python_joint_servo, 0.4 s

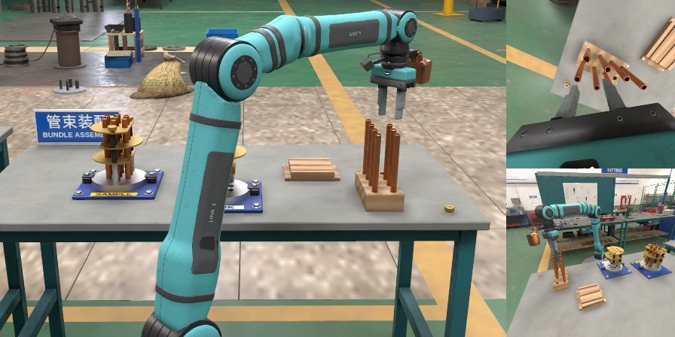R joints 69 8 82 0 90 1, 306 -636 260, 0 0 -100, 94 34 0, 44. Base. Camera -1176 277 680, 89 -32 -32, -34 -94 0
arm.servo_j([1.205, 0.145, 1.428, 0.005, 1.568, 0.018])
arm.gripper.move(0.044)
base.move(0.000, 0.000, 0.000)

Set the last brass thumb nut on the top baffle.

arm.servo_j([1.328, 0.258, 1.380, 0.003, 1.502, -0.461])
